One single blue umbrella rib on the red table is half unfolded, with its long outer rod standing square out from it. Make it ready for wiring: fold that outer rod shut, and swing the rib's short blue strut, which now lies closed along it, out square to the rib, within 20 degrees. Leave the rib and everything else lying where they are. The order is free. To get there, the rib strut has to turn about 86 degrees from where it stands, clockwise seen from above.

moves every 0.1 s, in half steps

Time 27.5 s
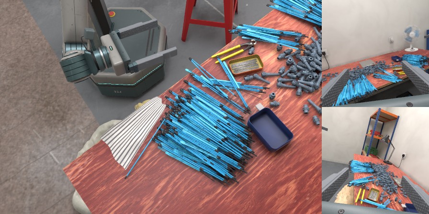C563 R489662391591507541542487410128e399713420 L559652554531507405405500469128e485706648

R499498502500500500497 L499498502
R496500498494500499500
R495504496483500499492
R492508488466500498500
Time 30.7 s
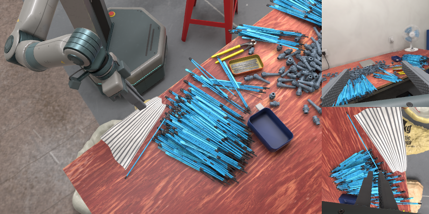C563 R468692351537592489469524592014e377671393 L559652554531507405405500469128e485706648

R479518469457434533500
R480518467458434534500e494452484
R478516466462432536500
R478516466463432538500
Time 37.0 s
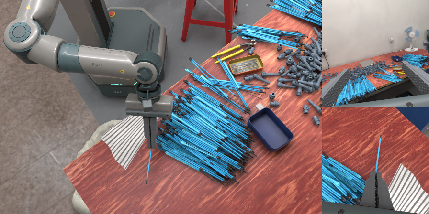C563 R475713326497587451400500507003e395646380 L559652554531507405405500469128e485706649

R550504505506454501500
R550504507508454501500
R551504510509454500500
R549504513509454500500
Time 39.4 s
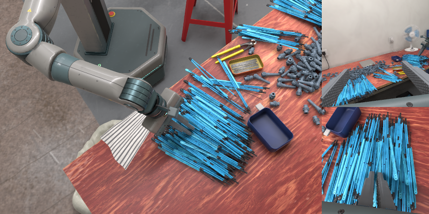C563 R504717340550586497442531424008e395650381 L559652554531507405405500469128e485706649

R494458519487496514500
R491454535483494519500
R485464548480494524500
R483476552480494524500
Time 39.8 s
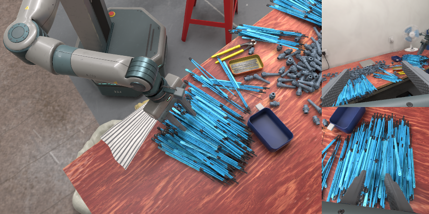C563 R503711345542590491442519421046e395647380 L559652554531507405405500469128e485706649

R487488538486496518500
hold
hold
hold
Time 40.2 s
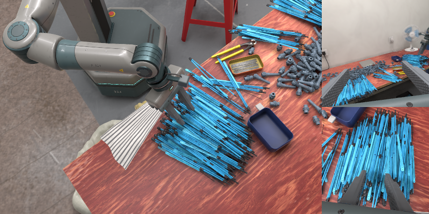C563 R502709350535593486442509419046e395646380 L559652554531507405405500469128e485706648

R479500517498498504496 L497498501
R462500531494496508500
R448502542491496511496
R449502541490496513500e473530512
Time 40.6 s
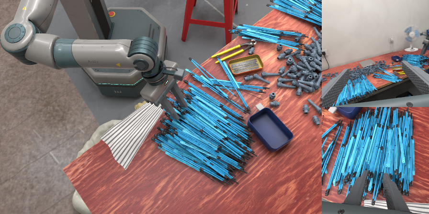C563 R496710354531594483444504417038e392648381 L559652554531507405405500469128e485706648

R463502529
hold
hold
hold
hold
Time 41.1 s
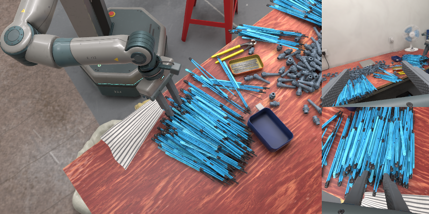C563 R492710357528594482444500417038e389652382 L559652554531507405405500469128e485706648

R503508508487504509497
R508518512477508518496
R510524517467512525497e577440475
R511524516464512526500e588432476
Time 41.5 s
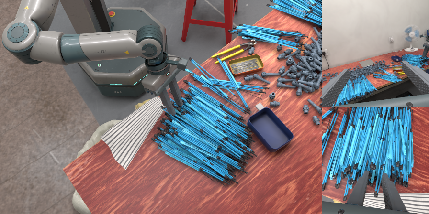C563 R494713358519594471442487420032e395646380 L559652554531507405405500469128e485706648

R502524510468510523497e583430480
R497522501475508517500
R493518497487506509497
R493514497
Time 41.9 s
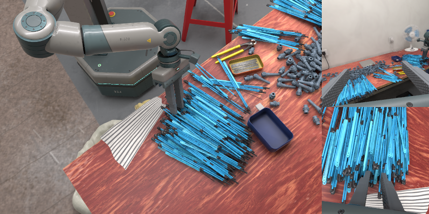C563 R494718359507589455440468427026e408636377 L559652554531507405405500469128e485706648

R495506498500500500497
R497502501
R499498502500500500497
hold
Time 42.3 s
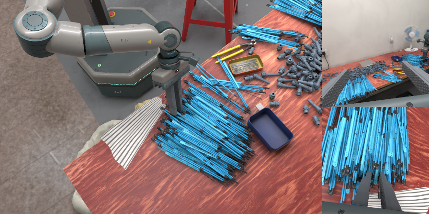C563 R493719359507589455440468427020e408635377 L559652554531507405405500469128e485706648

R499496502500500500497
hold
R497496501500500500497
hold
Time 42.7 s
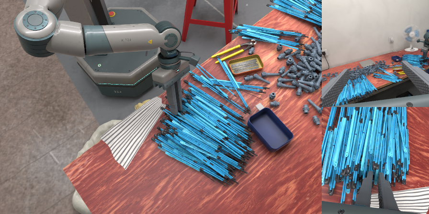C563 R494719359506589455440468427014e408635377 L559652554531507405405500469128e485706648

R499498502500500500497
hold
R499498502500500500497
hold
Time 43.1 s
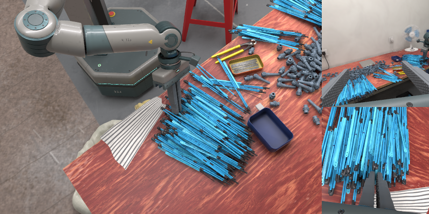C563 R494719359506589455440468427005e408635377 L559652554531507405405500469128e485706648

R497496501498500499497
hold
hold
R499496502500500500500
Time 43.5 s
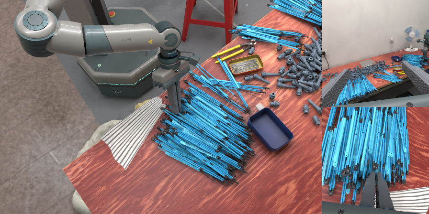C563 R494719359506589455440467427004e408635377 L559652554531507405405500469128e485706648

hold
R499498502500500500508
hold
hold
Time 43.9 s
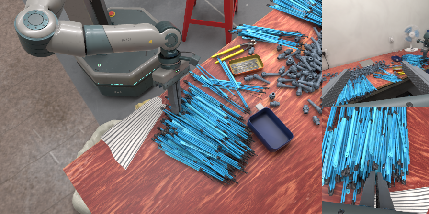C563 R494719359506589455440467427005e409635377 L559652554531507405405500469128e485706648

R497496503
hold
hold
hold
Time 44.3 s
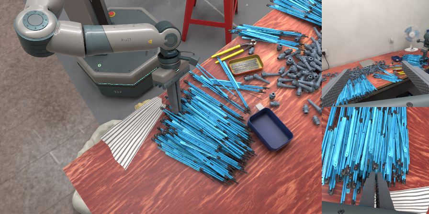C563 R493719359506589455440467427005e408635377 L559652554531507405405500469128e485706648

R494498495503504499500
R488498488506508496500
R486496483509510495500
R486494483508510497500
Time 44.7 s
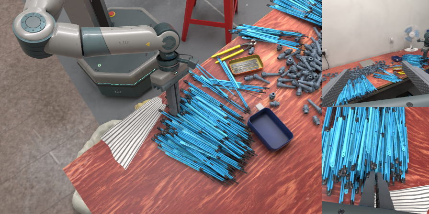C563 R492719357506590457437470428005e406638378 L559652554531507405405500469128e485706648

R490494489
hold
hold
hold
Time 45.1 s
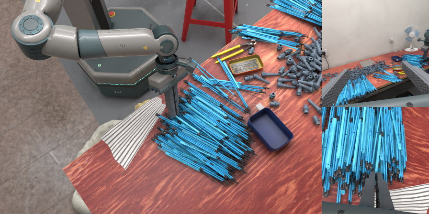C563 R491719356506591459435472429005e404639378 L559652554531507405405500469128e485706648

hold
R497494501511502490500
R497492501522502481500
R498490499530504472500
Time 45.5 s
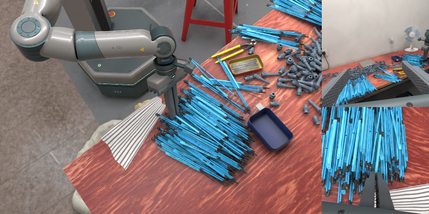C563 R491718356509593464434479428005e401643379 L560652554531507405405500469128e485706648

R498490499531504470500
R499490502533504471500
R501488503532506473500
R504484506534510478500
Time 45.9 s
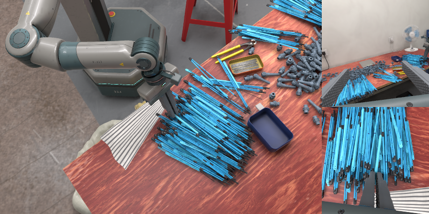C563 R491717355523595480431501428005e391655383 L559652554531507405405500469128e485706648

R507480508533516484500
R515476511533522491500
R519474511529528498500
R525472513524532506500
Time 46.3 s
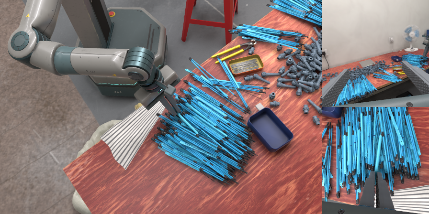C563 R493714357531595497423523440005e392657383 L559652554531507405405500469128e485706648

R528476515517534512500
R532482517505536518500
R532488517497536521500
R533494515490534522500
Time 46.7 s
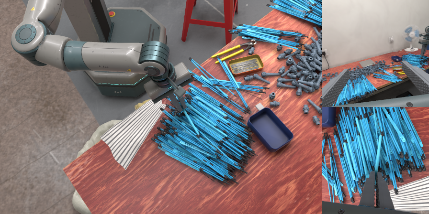C563 R499711359521598498411519459005e401646379 L559652554531507405405500469128e485706648

R533498515487534520500
R534502513487536520500
R533502510488536517500e605378501
R524500506492526512500
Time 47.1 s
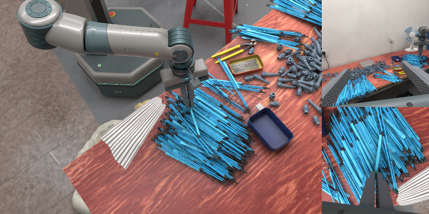C563 R505711361507599487403504478005e418624377 L559652554531507405405500469128e485706648

hold
hold
hold
hold
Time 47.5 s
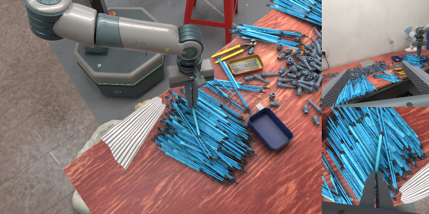C563 R507712361504599486401502483005e422620377 L559652554531507405405500469128e485706648

R492494507499486502500
R487492509498474505500
R480492511498464505500
R477492507498462505500
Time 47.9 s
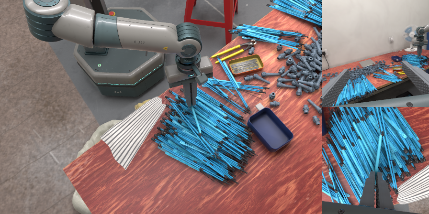C563 R505711362504599485404499472005e421621377 L559652554531507405405500469128e485706649

R477494507498460505500
R476496505499460506500
R478498501499460506500
R479502497501464507500
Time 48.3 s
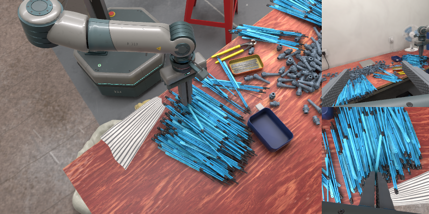C563 R502711363504599486413496450005e415627377 L559652554531507405405500469128e485706648

R486506498500474509500
R493510501502488510500
R508504506505508509500
R518496513508522510500
